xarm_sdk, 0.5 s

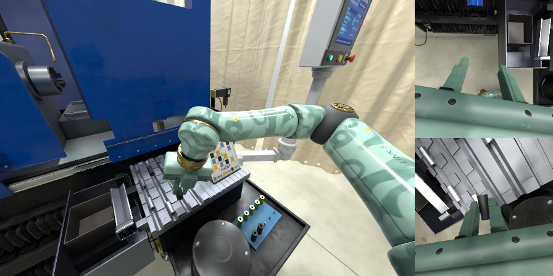R 512 -71 231, 24 24 -94, -17 -94 -28, 17. L 410 338 378, 50 1 -87, 0 -100 -1, 50. Base. Head -23 29. Camera 232 -35 543, 81 -34 -48, -39 -92 0
right.set_servo_cartesian([512.0, -70.7, 231.3, -163.3, -10.7, -13.3])
right.set_gripper_position(128)
left.set_servo_cartesian([410.1, 337.9, 378.4, -179.6, -30.0, -0.1])
left.set_gripper_position(386)
base.move(0.0, 0.0, 0.0)
head.move(-22.9, 28.6)

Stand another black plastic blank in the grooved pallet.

right.set_servo_cartesian([590.0, 20.7, 206.2, -178.2, -27.1, 10.0])
right.set_gripper_position(0)
left.set_servo_cartesian([410.0, 337.8, 378.4, -179.7, -30.0, -0.1])
base.move(0.0, 0.1, 0.0)
